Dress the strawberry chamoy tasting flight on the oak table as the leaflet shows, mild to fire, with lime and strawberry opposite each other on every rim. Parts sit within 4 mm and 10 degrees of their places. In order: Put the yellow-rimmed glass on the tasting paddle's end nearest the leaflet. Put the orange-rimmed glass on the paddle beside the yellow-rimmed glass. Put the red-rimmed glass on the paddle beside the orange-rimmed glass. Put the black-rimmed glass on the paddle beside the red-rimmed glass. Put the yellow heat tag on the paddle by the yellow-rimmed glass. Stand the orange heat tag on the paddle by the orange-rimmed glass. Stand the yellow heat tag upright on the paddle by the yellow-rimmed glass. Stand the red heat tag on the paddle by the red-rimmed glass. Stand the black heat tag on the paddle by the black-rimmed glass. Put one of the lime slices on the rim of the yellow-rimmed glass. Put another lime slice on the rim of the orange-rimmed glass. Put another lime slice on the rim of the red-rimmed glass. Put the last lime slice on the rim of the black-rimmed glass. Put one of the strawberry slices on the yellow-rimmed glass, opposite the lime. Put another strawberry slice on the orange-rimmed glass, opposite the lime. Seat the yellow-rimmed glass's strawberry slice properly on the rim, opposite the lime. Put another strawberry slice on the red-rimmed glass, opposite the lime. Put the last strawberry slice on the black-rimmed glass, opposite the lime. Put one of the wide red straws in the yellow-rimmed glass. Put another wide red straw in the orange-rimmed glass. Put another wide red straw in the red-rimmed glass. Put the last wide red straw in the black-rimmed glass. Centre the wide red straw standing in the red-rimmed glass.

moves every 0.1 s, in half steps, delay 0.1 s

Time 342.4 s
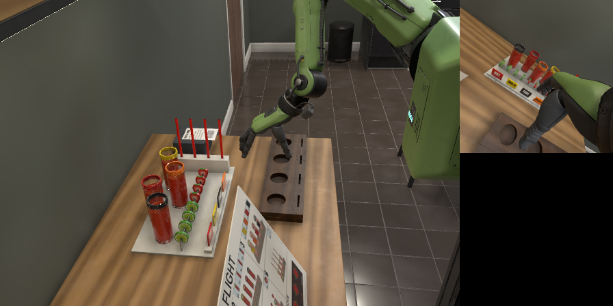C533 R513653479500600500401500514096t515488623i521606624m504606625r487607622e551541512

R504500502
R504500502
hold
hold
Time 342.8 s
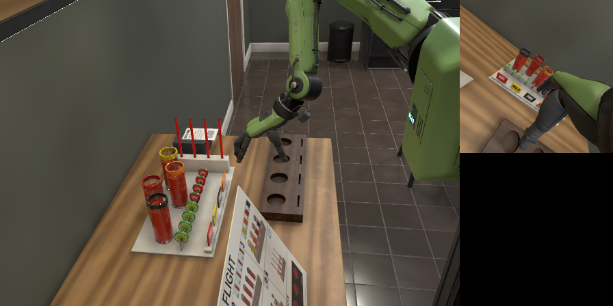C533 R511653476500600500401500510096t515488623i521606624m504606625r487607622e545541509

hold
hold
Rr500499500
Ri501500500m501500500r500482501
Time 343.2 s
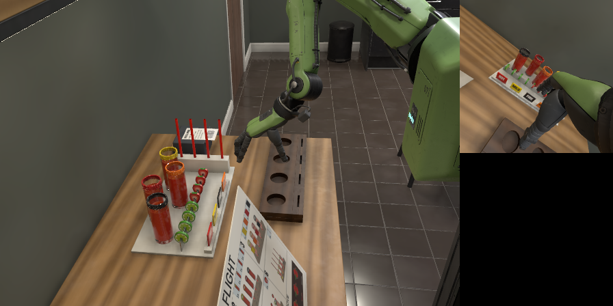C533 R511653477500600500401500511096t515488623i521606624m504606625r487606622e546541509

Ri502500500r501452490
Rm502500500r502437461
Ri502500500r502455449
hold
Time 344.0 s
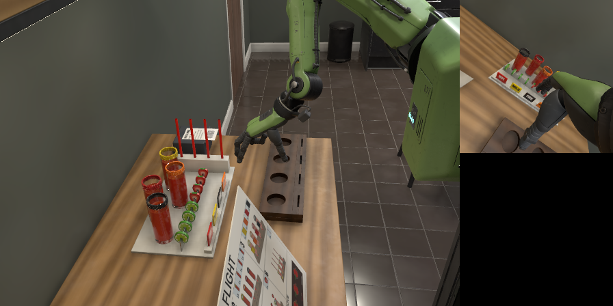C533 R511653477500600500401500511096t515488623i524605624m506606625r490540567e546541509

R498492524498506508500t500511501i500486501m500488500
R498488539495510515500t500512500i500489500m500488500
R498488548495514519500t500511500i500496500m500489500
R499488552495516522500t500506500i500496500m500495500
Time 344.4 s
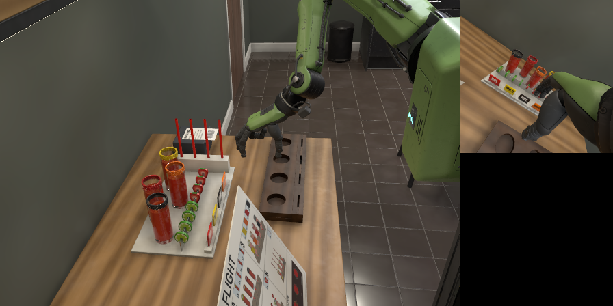C533 R510651483491600497402492517071t515503624i524588626m506590625r490540566e562548521

R495492550495516522500t500505500m500495500
R493494546496516524500t500505500m500499500r500500499
R491496543496518524500t500502500m500498500r501500500
R487500540496520524500r501500500
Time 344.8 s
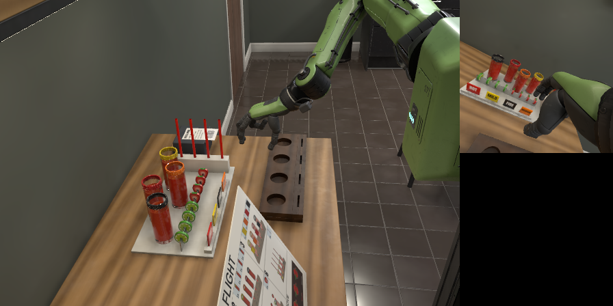C533 R508649493475597496407477529062t515509624i524586626m506587625r490540566e590569531

R481502539498520524500r500500501
R475504536500520523500r499500500
R467506531501522521500
R458510527500522519500
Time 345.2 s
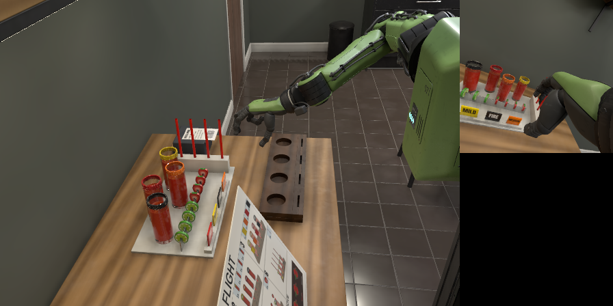C533 R504650500461592499416465541063t515508624i524586626m506586625r490540566e605591528

R449512524499524514500
R438512521499526510500
R429510517496524505500
R419510513495522499500
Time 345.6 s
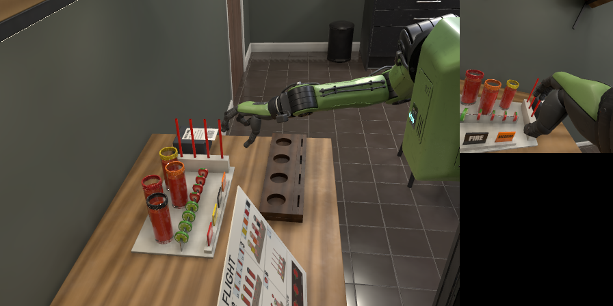C533 R491653506453588506429458556063t515508624i524586626m506586625r490540566e603630507

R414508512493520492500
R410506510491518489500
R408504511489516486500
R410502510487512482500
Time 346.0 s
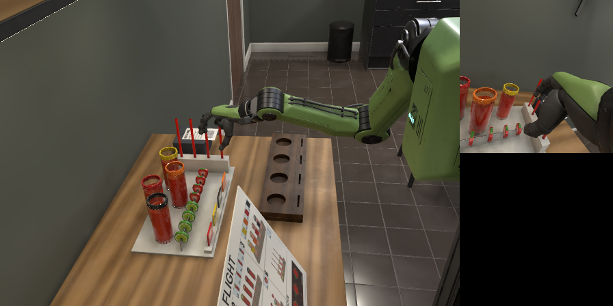C533 R475655507459591507434466567063t515508624i524586626m506586625r490540566e586642494

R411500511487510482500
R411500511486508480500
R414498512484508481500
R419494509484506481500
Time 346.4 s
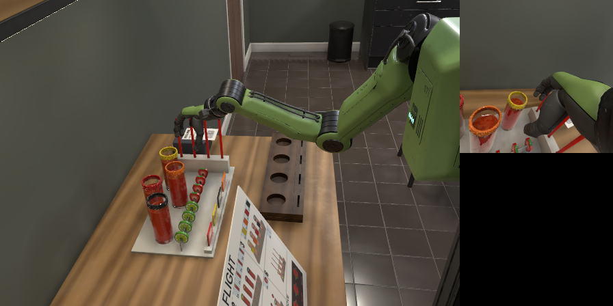C533 R457655509473596499435482574063t515508624i524586626m506586625r490540566e559640484

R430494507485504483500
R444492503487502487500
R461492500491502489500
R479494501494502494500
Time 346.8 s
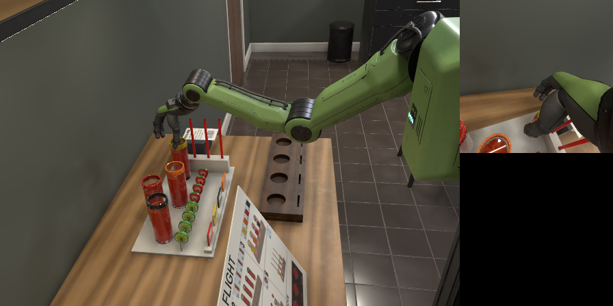C533 R443654509485598489436499576063t515508624i524586626m506586625r490540566e536626479

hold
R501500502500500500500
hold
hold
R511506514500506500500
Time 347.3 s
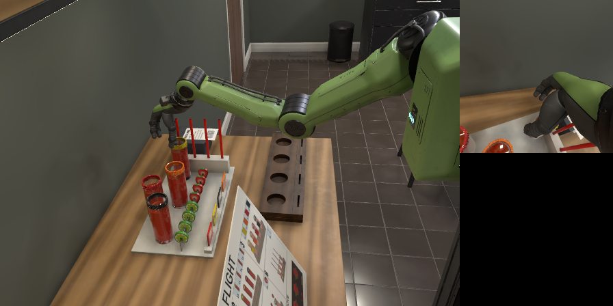C533 R442654509486598488436500577063t515508624i524586626m506586625r490540566e535625479

R523514531500512500500
R534520549500518500500
R536524556500520500500
R526538547500514500500
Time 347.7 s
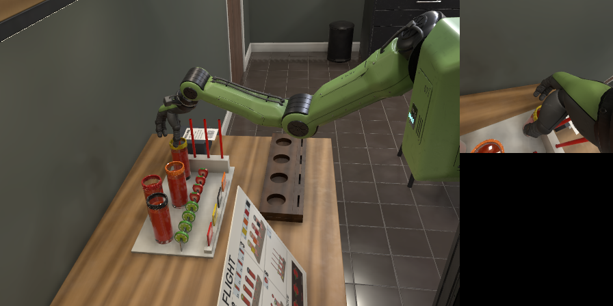C533 R447657516485598489443500582063t515508624i524586626m506586625r490540566e539626483

R513552529
R504552514
R503542505
R503526501
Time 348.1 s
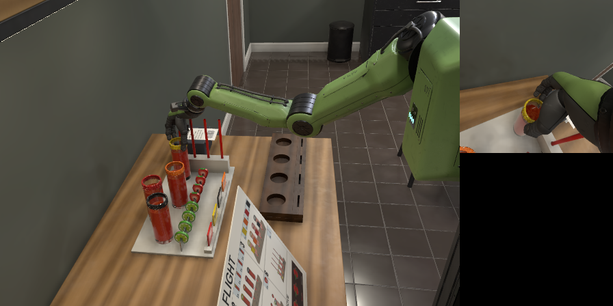C533 R449665522484598490447500585063t515508624i524586626m506586625r490540566e541627484

R503510501
R501502502500500500500
hold
Rt500504500i500497500m500496500
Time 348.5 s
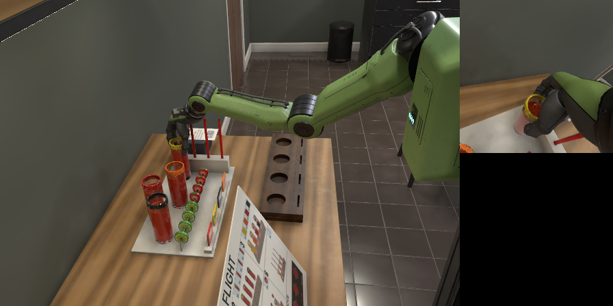C533 R449668522485598490446500584063t515508624i524586626m506586625r490540566e541628484

Rt500505500i500496500m500495500
Ri500496500m500495500
Rt500504500i500496500m500495500
Rt500504500i500495500m500495500
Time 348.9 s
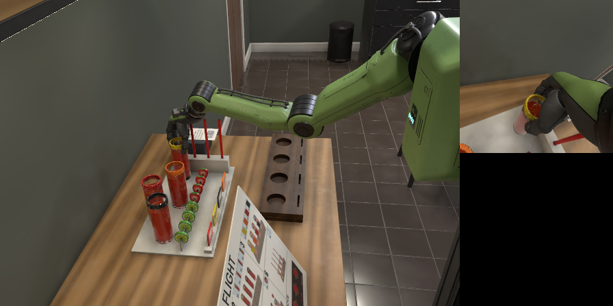C533 R449668522485598491446500584054t515513624i524582626m506581625r490540566e541628484

Rt500504500i500495500m500495500
Rt500499500i500495500m500495500
Ri500494500m499500500
Rt499500500i500499500m499499500
Rt500510499i500498499m499496499r500500499
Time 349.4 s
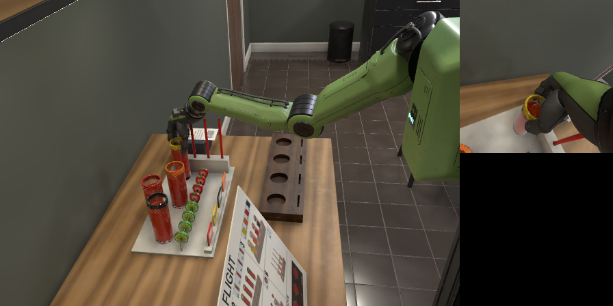C533 R449668522485598491446500584048t515513624i524576626m507577626r490540566e541628484

Rt501518498i499495499m500492498r500500497
Rt502522496i499490498m500490497
R499498498t501520496m500489497r500500497
R499482498t501521496i499489498m499488497r500500497
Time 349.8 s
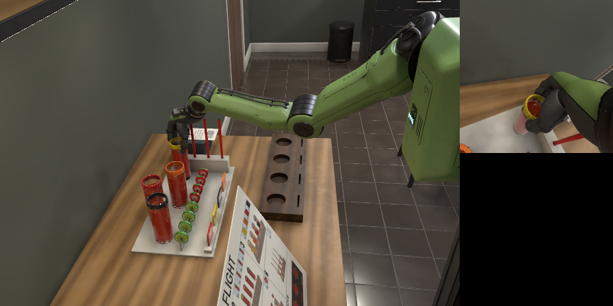C533 R450668522485598491446500584045t516516624i524576625m507577625r490540563e541628484

R499462498498504501500
R500442484499502503500r500500497
R502430468499500503500
R511434452499496503500r500501497
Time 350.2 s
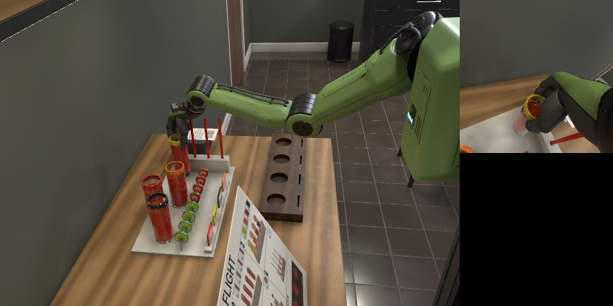C533 R450663522485598491447500585045t515516624i524575625m506576625r490540561e541628484

R520438444
R538450442
R552458443r500501498
R566470444499500498500
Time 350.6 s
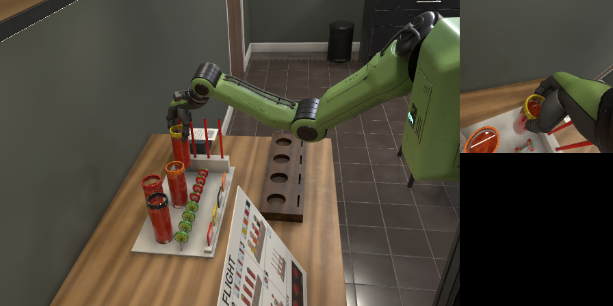C533 R454651511484598490445500584045t515516624i524575625m506576625r490541558e544631483

R574480441
R578490439499498498500
R580498438499496498500
R580504438499494498500
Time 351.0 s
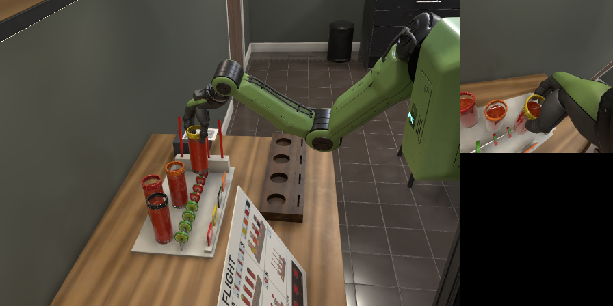C533 R469647500484598490445500583045t515516624i524575625m506576625r490542556e554639482

R578510439500492500500
R576516440500490500500
R575520443499488498500
R575522446499488498500
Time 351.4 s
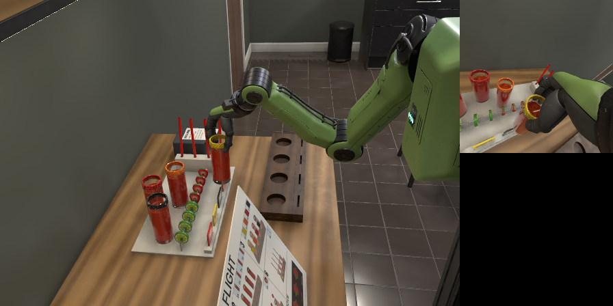C533 R485649488485598489441499580045t515516624i524575625m506576625r490542556e567646479

R572522450499486498500
R563518457499488498500
R550512467500490500500
R530506480
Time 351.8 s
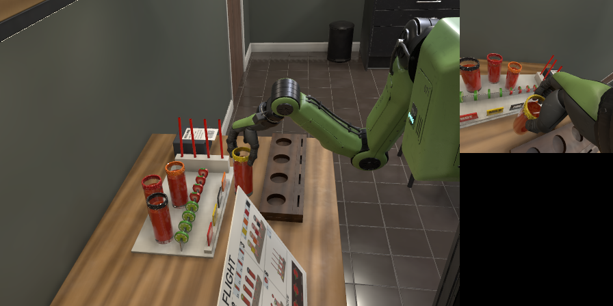C533 R501654478486598488433500574045t515516624i524575625m506576625r490542556e584651475

hold
hold
R497498499499500498500
R499498498
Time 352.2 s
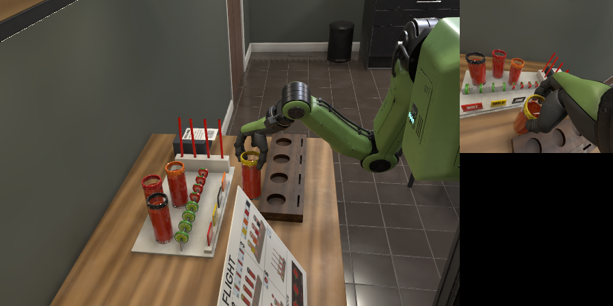C533 R504655476486598488432500573045t515516624i524575625m506576625r490542556e586652475

hold
R502498499
hold
hold
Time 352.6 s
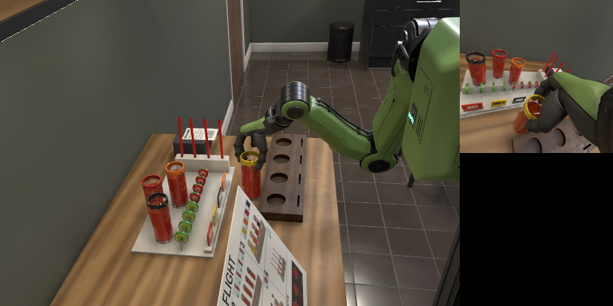C533 R504655476487598487432500573045t515516624i524575625m506576625r490542556e585652475

R501498497
hold
hold
hold
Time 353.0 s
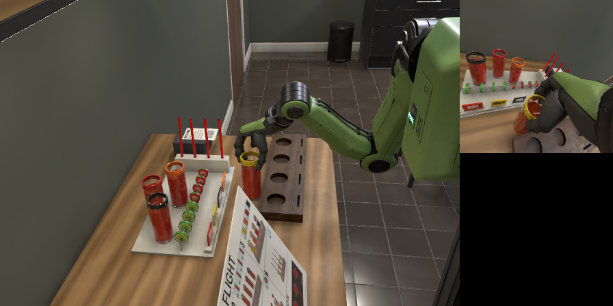C533 R504655476487598487432500573045t515516624i524575625m506576625r490542556e585652475

B496500497
B485500486
B472501474
R512494500 B468501470
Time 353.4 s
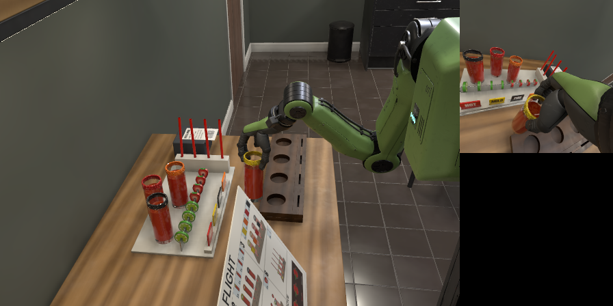C533 R508655478487598488434501575045t515516624i524575625m506576626r490542556e589652475

B476500478
R501496497
hold
hold
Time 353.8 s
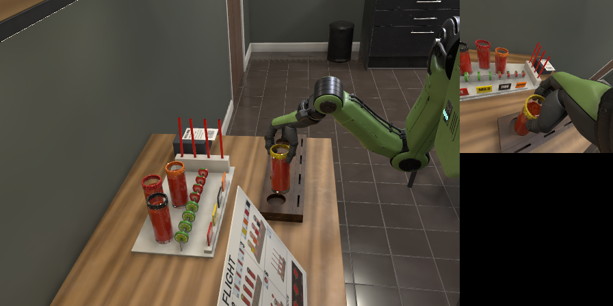C533 R523654482485598488438500578045t515516624i524575625m506576626r490542556e603652474

hold
hold
hold
hold
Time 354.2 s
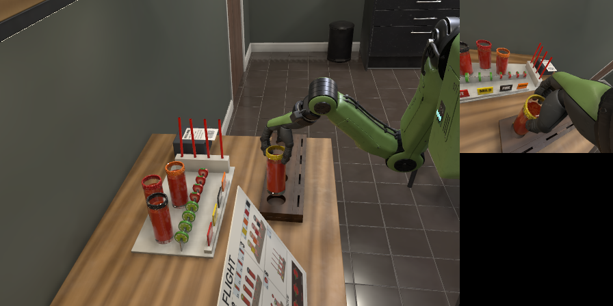C533 R522654482486598488438500578045t515516624i524575625m506576626r490542556e602652474

hold
hold
hold
R504506499500498500500
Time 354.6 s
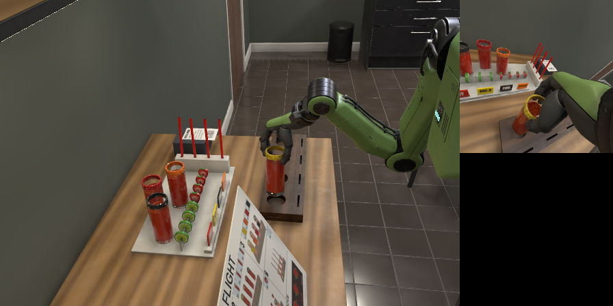C533 R521655482486598488438501578045t515516624i524575625m506576626r490542556e602652474

R502516499500496500500
R502526499502496499500
R502528499500494500500
R502528499
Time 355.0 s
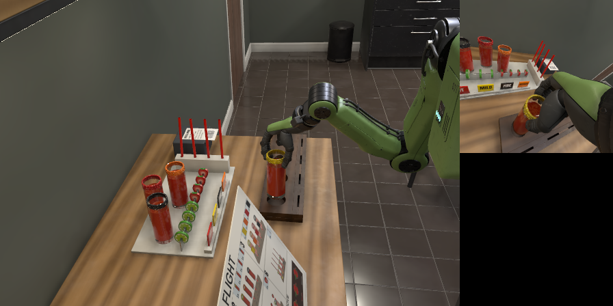C533 R521659482487598488436500577045t515516624i524575625m506576626r490542556e605652474

R502524499500496500500
R502520499500496500500
R499518498t500521496i498489498m501489497r500501500
R499516498
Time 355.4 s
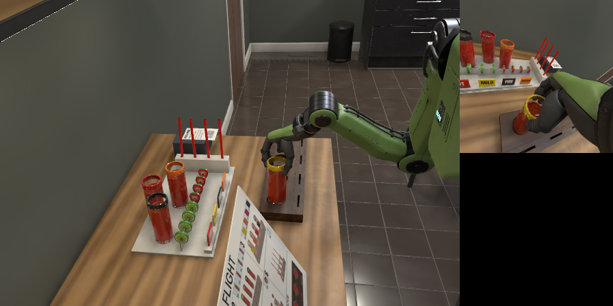C533 R521664482487599488434500575045t515516624i524575625m506576626r490542556e609652473

R502516499500498500500
R502510499
hold
hold
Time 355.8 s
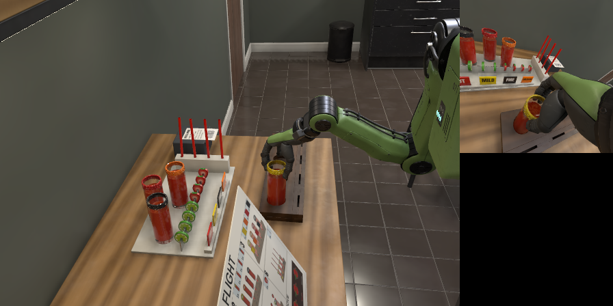C533 R521667481487598488433500574045t514516624i523575625m507576626r490543556e611653472

R500502500500500500500
hold
R500498500
hold
Rt502521496
hold
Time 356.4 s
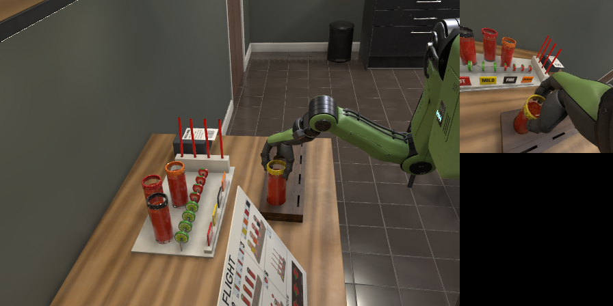C533 R521667481487598488433500574045t514516624i523575625m507576626r490543556e611653472

hold
hold
R500498500
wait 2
R500500500t502516498i499492499m500491498
Rt501505500i500497500m500497500
Rt500499500i500501500m500501500
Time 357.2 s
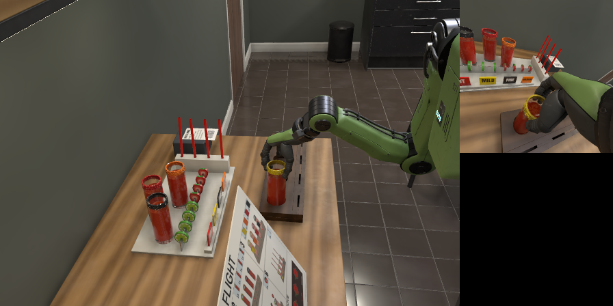C533 R521667482487598488433500574045t515516624i523575625m507576626r490543556e611653472

Rt499498500i500502500m500502500
Rt499497500i500503500m500504500
Rt499496500i500504500m500504500
Rt500493500i500508500m500508500r500498504
Rt500495500r500497506
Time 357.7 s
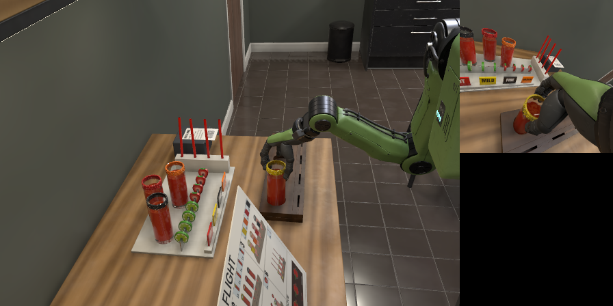C533 R521667482487598488433500574054t514511625i524580625m507581626r490543556e611653472

Rr500497507
Rr500499506
R500496500t501500500
R502480499502500499500m499500500
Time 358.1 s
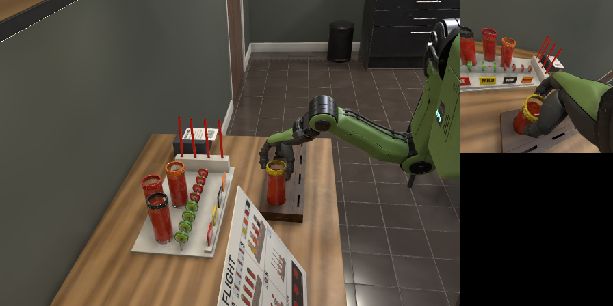C533 R521667482487598488433500574064t515507625i524585625m507586626r490540564e611653472

R496458498503498498500t500501500r500500501
R474442501505494497500
R446436504508488497500
R413444505508480497500
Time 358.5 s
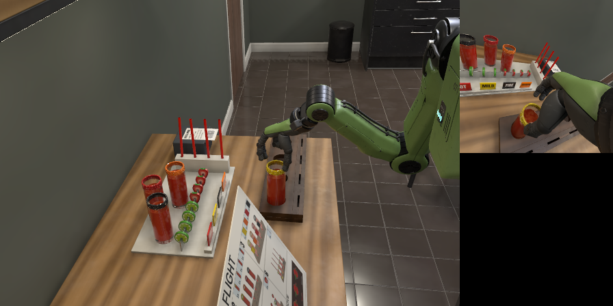C533 R518658482489599491431499572063t515508625i524585625m506586626r490540566e604652473

R390460507509476496500
R378480511509472496500
R376496514510472493500
R378508515510472493500
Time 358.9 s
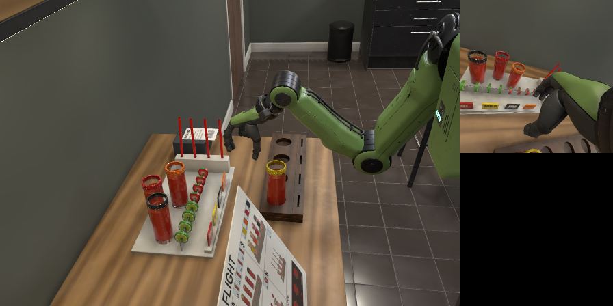C533 R496651484493600495419497559063t515508625i524585625m506586626r490540566e580649470

R382512513510470493500
R386510512511470495500
R388504511512472496500
R394504509510474498500
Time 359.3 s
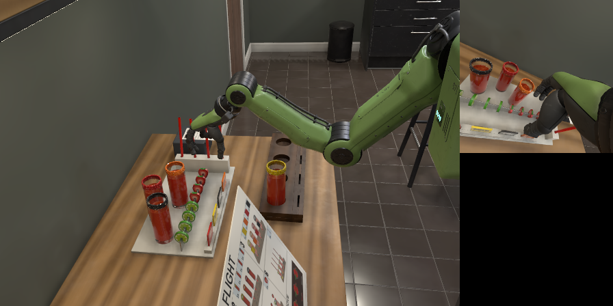C533 R472652487500600502409499540063t515508625i524585625m506586626r490540566e561640467

R403504508510474498500
R421504507510478498500
R443504503508484497500
R471504501504492499500
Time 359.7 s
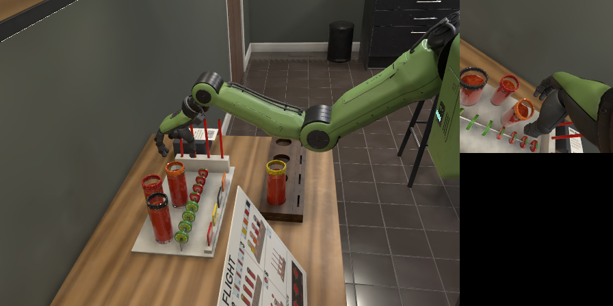C533 R453653488502600509403500524063t515508625i524585625m506586626r490540566e546627466

R491502501
hold
hold
R500502500500500500500
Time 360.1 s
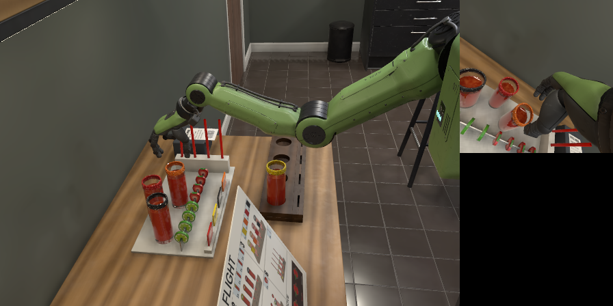C533 R451653489502600510402500522063t515508625i524585625m506586626r490540566e543624466

hold
R497508500
R497520500
R497538500
